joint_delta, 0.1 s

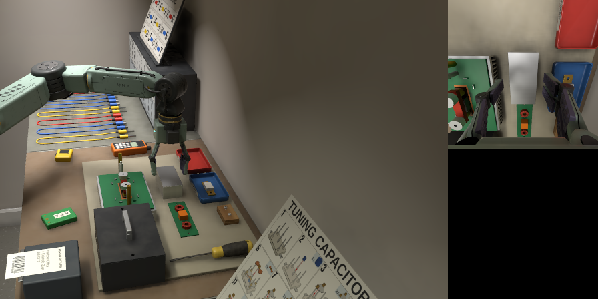R joints -58 97 84 97 -98 -95 51, 742 87 77, 0 0 -100, 100 0 0, 74. Torso joints 616. Base. Camera 473 -1078 750, 31 84 -45, 95 -31 7

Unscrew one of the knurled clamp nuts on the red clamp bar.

R506528454480468455525500 B500500500
